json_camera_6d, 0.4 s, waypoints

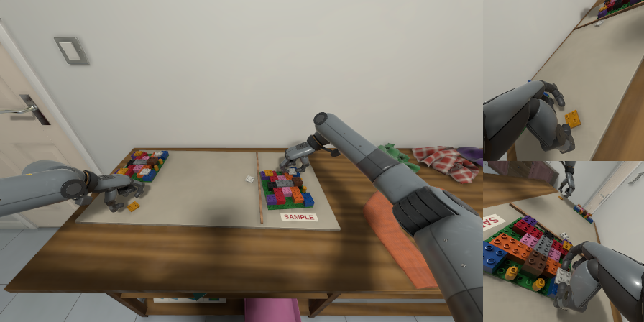R 208 45 704, -4 80 60, -99 -8 5, 15, tips 17 25 107, 26 66 109, 6 45 63, -14 43 57. L -385 138 581, 0 79 61, -44 55 -71, 21, tips 17 -20 107, 26 -73 109, 6 -44 75, -13 -40 67. Base. Head 3 38. Camera 505, 0 -79 -61
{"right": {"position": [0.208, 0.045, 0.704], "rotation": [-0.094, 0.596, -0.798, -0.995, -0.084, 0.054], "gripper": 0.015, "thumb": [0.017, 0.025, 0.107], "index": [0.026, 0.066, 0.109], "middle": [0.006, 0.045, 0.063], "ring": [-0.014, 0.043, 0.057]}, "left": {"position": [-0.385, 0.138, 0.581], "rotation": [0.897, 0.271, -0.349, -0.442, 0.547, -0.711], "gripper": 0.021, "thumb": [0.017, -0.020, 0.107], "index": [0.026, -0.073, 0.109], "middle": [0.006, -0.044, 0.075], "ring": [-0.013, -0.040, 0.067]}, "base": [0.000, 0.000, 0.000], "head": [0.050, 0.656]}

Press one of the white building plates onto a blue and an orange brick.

{"right": {"position": [0.208, 0.044, 0.703], "rotation": [-0.092, 0.594, -0.799, -0.995, -0.087, 0.050], "gripper": 0.011, "thumb": [0.017, 0.024, 0.108], "index": [0.026, 0.065, 0.110], "middle": [0.006, 0.045, 0.064], "ring": [-0.013, 0.043, 0.057]}, "left": {"position": [-0.385, 0.137, 0.582], "rotation": [0.897, 0.271, -0.349, -0.442, 0.547, -0.711], "gripper": 0.022, "thumb": [0.018, -0.020, 0.108], "index": [0.026, -0.073, 0.108], "middle": [0.006, -0.043, 0.075], "ring": [-0.013, -0.040, 0.066]}, "base": [0.000, 0.000, 0.000], "head": [0.049, 0.656]}
